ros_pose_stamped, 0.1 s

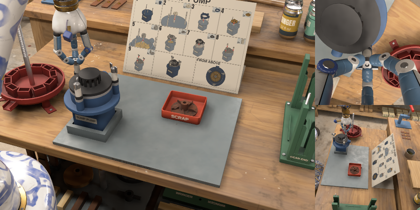R 505 28 1011, 1 0 -100, 5 100 0, 11, tips 0 -13 146, 11 6 145, -13 7 146. Base. Camera -247 -452 1530, 75 24 -62, 31 -95 1
pose: {position: {x: 0.5049, y: 0.0276, z: 1.0107}, orientation: {x: 0.024, y: 1.000, z: 0.000, w: 0.003}}
gripper: {position: 0.0107}
thumb: {thumb_x: 0.0000, thumb_y: -0.0130, thumb_z: 0.1456}
index: {index_x: 0.0107, index_y: 0.0059, index_z: 0.1450}
middle: {middle_x: -0.0129, middle_y: 0.0073, middle_z: 0.1460}
base: {forward: 0.0000, left: 0.0000, turn_left: 0.000}

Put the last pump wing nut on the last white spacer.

pose: {position: {x: 0.5064, y: 0.0277, z: 1.0106}, orientation: {x: 0.148, y: 0.989, z: -0.001, w: 0.007}}
gripper: {position: 0.0000}
thumb: {thumb_x: 0.0000, thumb_y: -0.0044, thumb_z: 0.1414}
index: {index_x: -0.0002, index_y: 0.0016, index_z: 0.1391}
middle: {middle_x: 0.0003, middle_y: -0.0007, middle_z: 0.1386}
